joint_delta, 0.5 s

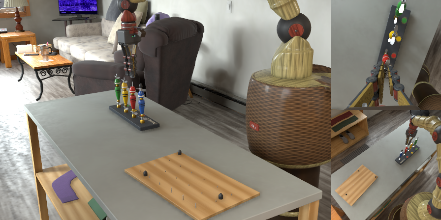R joints 31 25 25 75 0 55 36, 595 -337 226, -1 1 -100, -92 -39 0, 8. Torso joints 287. Base. Camera 1149 1339 628, -37 -88 -31, -92 39 -3

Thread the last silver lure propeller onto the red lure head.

R504507502497497493501492 B500500500
